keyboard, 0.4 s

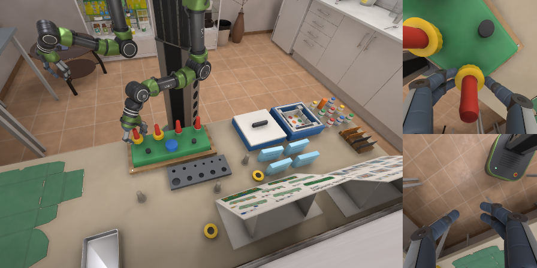R -712 602 855, 0 100 0, 99 0 -14, 37, tips 0 -28 146, 12 27 147, -12 26 147. L -278 716 548, 0 100 0, -57 0 -82, 46, tips 0 33 145, 12 -30 146, -12 -31 146. Base. Camera 814, 3 78 63, 100 -4 0

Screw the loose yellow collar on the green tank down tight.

L> d1 r1 q33 z6 thumb 0 3 0 index 0 -3 0 middle 0 -2 0
